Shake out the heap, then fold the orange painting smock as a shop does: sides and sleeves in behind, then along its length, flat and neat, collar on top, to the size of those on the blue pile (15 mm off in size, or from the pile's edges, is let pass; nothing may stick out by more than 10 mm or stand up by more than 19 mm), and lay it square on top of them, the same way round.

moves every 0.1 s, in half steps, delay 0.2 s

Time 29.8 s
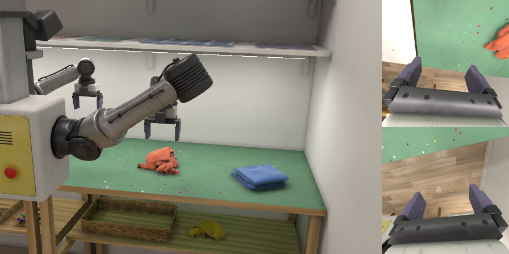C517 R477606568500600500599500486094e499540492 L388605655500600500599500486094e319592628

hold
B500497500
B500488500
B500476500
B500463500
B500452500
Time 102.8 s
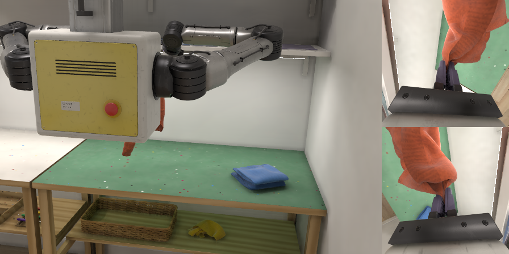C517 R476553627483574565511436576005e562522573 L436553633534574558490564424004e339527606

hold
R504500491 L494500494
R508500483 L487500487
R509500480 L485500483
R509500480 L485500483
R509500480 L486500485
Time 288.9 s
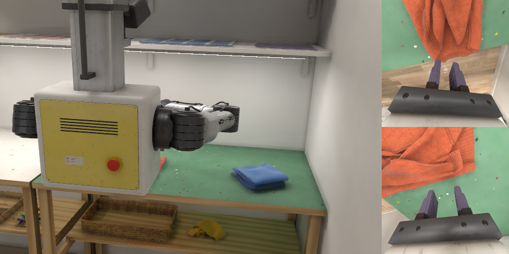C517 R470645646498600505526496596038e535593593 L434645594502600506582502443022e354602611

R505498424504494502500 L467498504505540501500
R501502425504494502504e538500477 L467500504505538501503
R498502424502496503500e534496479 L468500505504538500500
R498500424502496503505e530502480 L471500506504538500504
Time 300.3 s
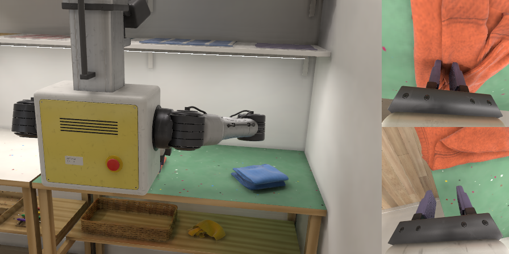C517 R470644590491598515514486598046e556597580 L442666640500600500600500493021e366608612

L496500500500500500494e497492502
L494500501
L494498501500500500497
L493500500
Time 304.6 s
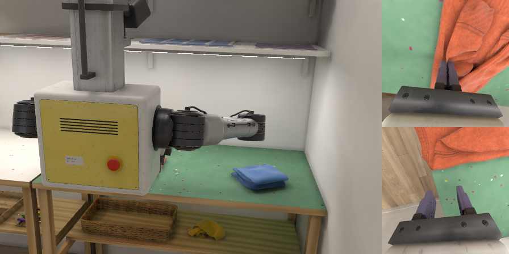C517 R470644590491598515514486598046e556597580 L432661641500600500600500493002e357604611

L501514497
L505516497
L506514499500500500514
L504508500
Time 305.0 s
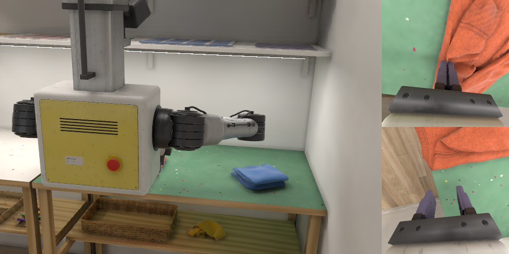C517 R470644590491598515514486598046e556597580 L431663640500600500600500493002e356606610

hold
hold
L500498500
L497490499
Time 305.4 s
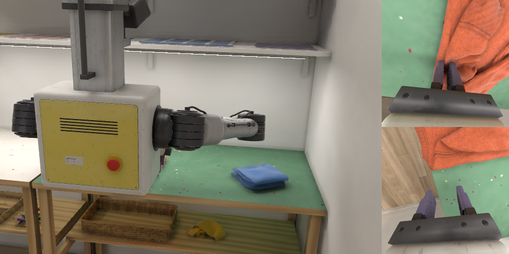C517 R470644590491598515514486598046e556597580 L431665640500600500600500493016e356606610

L493482500500502500500
L484474500500516500500
L476468498500530500503
L463462492500536500500e462468495
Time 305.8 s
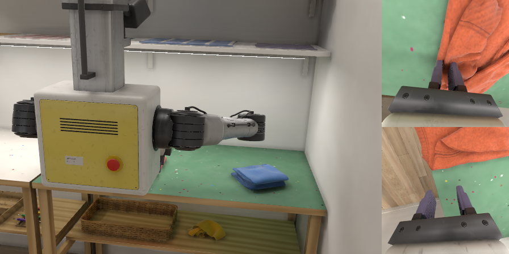C517 R470644590491598515514486598046e556597580 L430662640500600500600500491016e354605610

L449456489500538500504e450462491
L436448487500538500500
L433448487500536500500
L456466489500522500500
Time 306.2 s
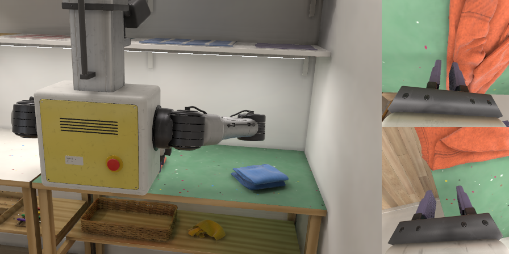C517 R470644590491598515514486598046e556597580 L421653639500600500594500465020e344597608

hold
L502500499
L502500499498500501500
hold
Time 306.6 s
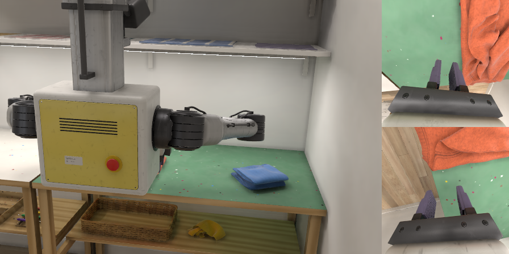C517 R470644590491598515514486598046e556597580 L414648637500600501588500453020e338595606

L500500496500502500503
R496502500 L503502475503514501500
R491506501 L506502452504528500506
R487510498 L506502440506536499500
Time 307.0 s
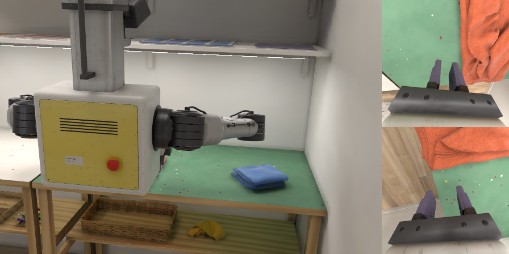C517 R470644590491598515514486598046e555597580 L414647636500600500588500452020e338595606

R487510498 L506502440506538499508
R488510500 L509502441504538500500
R488510500 L511502444504536500503
R487512498 L510502447504536500500
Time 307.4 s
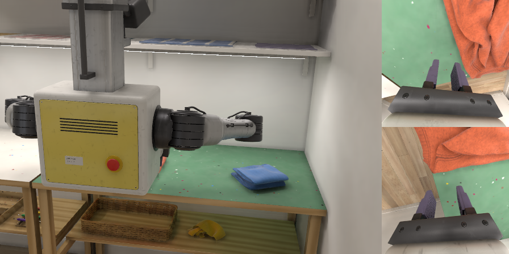C517 R468645589491598515514486598046e554599581 L415648625501600504574502433029e336595604

R487514498 L510504447504536500500e496494500
R487516498 L510504452506536499500e501494502
R487516498 L512504455506536499505e501500502
R487516498 L514506457504538500500e504506502
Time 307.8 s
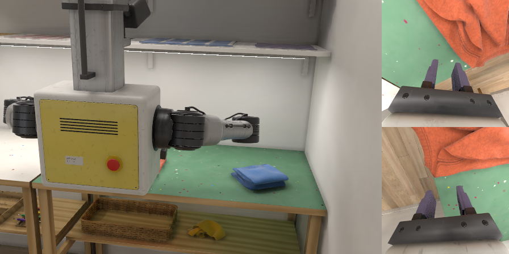C517 R465648589491598515514486598046e550602583 L418649612503600508551505414032e335595604

R487518498 L514512457504538500503
R487520498 L516518460504536500500
R486522497 L517522462504536500503
R486522497 L518526464504536500500
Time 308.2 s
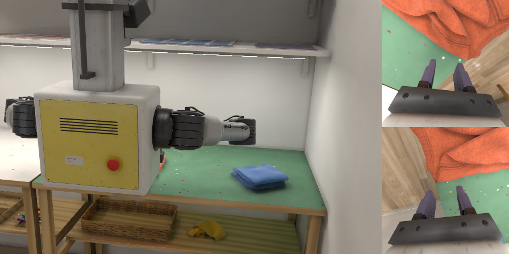C517 R462651589491598515514486598046e548604584 L420650604506599510529508405040e336596604

R485524498 L518530464505538497503
R485526498 L517536466505538497500
R485526495 L517534471504534500500
R492516498 L512520481503522501500
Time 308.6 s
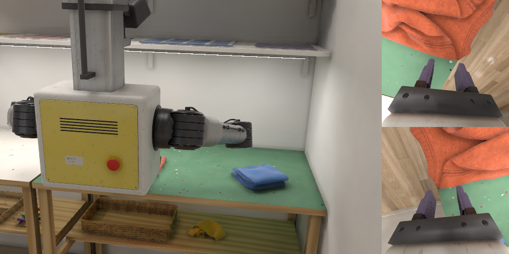C517 R459657588491598515514486598046e544608584 L424656595511599512499512401046e340602605

R497506499
hold
L498500501
hold
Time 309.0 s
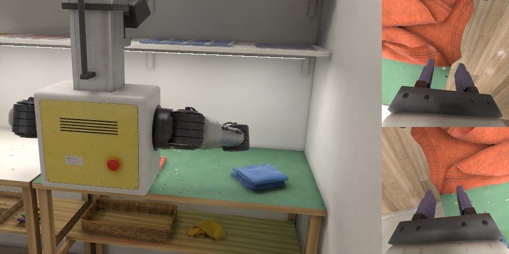C517 R458660588491598515514486598046e543610585 L426660592512599512486514402046e342603605

hold
R501512497500500500504 L500512500500500500504
R500526496500500500508 L498526497500500500508
R499532494 L496532493
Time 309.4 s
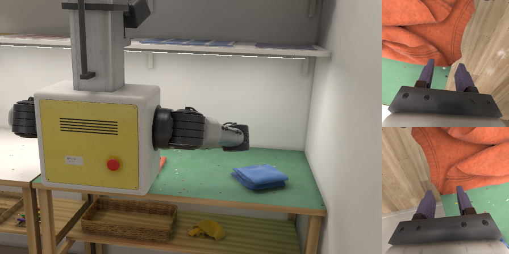C517 R457660588491598515514486598046e543610585 L426660592512599512486514402046e342603605

R497528495 L496530493
R499522498 L499522498
R500514500500500500493 L500514500500500500495
hold
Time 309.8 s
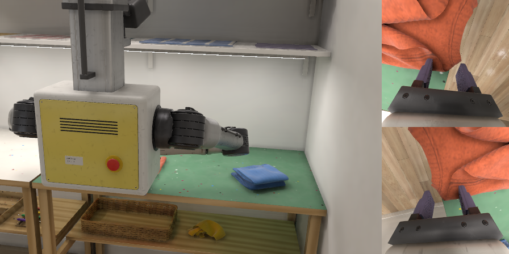C517 R457667587491598515514486598054e542614583 L425667591512599512486514402054e341608604

R500502496500500500486 L499502498500500500490
L498500497500500500490
R500500496500500500481 L500500496500500500490
Re498494504 L500500496500500500490
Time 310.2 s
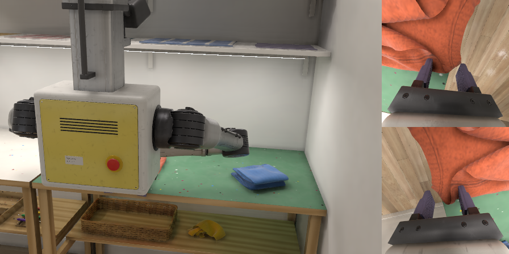C517 R457667587491598515514486598044e542615583 L425667591512598512486514402044e341608604

R500500496500500500490 L500500496500500500490
R499500494500500500490 L499500494500500500490
R499500494498500501492 L499500494500500500490
R499500494 L500500496498500501490
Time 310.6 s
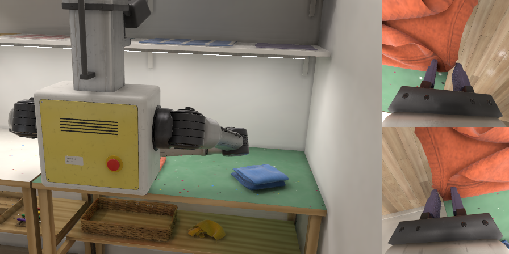C517 R457667586491598516514485598024e542614583 L425667590512598513486515402031e341608604

R500500496499500498494 L500500496498500501490
R500500496
R498500497500500500495 L500500496500500500493
R500500496 L500500496
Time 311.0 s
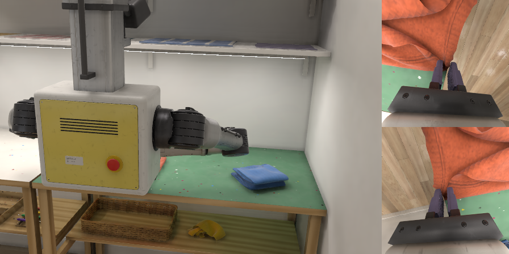C517 R457667585492598515514486598012e542614583 L425667590512599512486514402014e341608604

R500500496500500500503 L500500496
hold
hold
R499502498498500501495 L502500499499500498495
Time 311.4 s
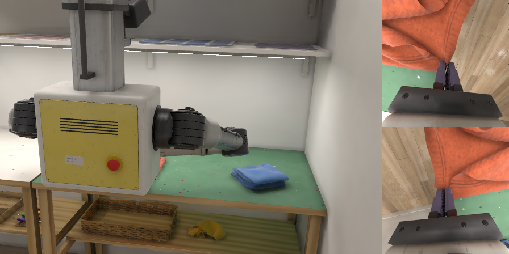C517 R457667585492598516514486598005e542614584 L425667589512599512486514402006e341608604

hold
hold
L501500502
hold
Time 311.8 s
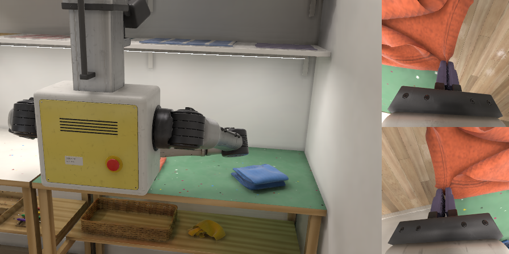C517 R457667584491599515514486598002e542614583 L425667589512599512486514402002e341608603

hold
hold
hold
R500500500500500500512 L501500502500498500510
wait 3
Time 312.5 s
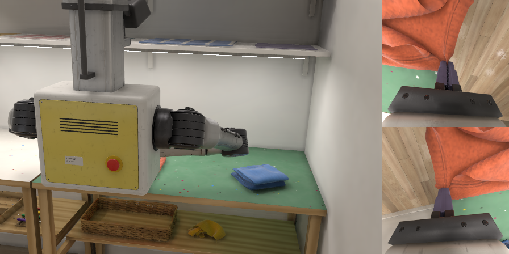C517 R457667584491599515514486598000e542614583 L425667589512599512487513402002e341609603

hold
R500500500
hold
hold
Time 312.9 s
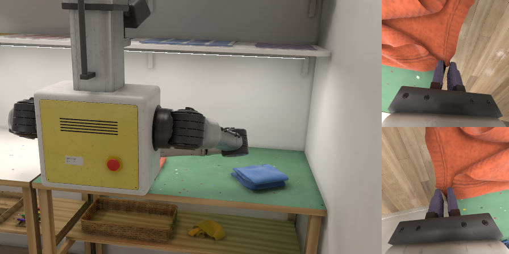C517 R457667584491599515514486598012e542614583 L425667589512599512487514402012e341609603

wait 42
R501494502500500500508 L500492500500500500508
R501480502 L499480503
R500476504497500499522 L501476506497500502522
R502484511489500497500 L502486511490500506500e507478512
R501494518482500497532 L503494517484500508524
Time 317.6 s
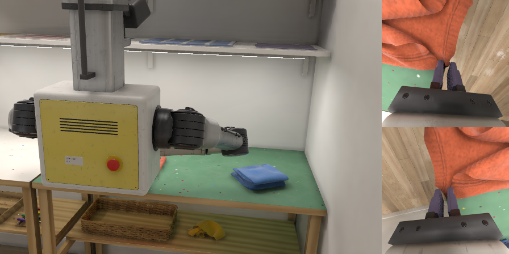C517 R457665585492599515514486598012e542613584 L425665589512599512487513402015e341608604

R502498527480500498500 L504498526482500509500
R503498524485500498500 L505498523487500506500
R503500512 L504498514
L501500502498500501500
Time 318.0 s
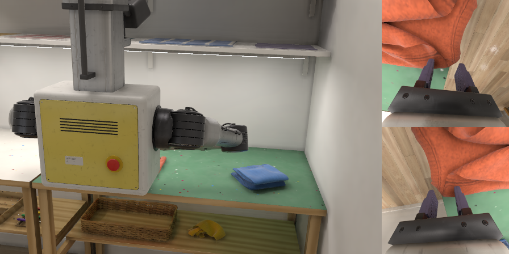C517 R457663589493600503514498599047e542610585 L426663593507600501486502401048e343603606

hold
hold
R499510503 L502510503
R500520504 L502520503500500500497
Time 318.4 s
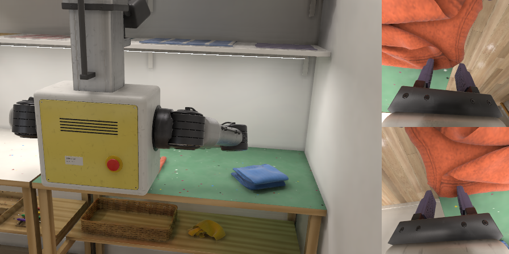C517 R457663590494600501513500599048e542610585 L426663594506600499486500401048e344603606

R500524504 L502526503500500500497
R499522503 L500522504500500500497
R499514503 L499514503
R499508503500500500497
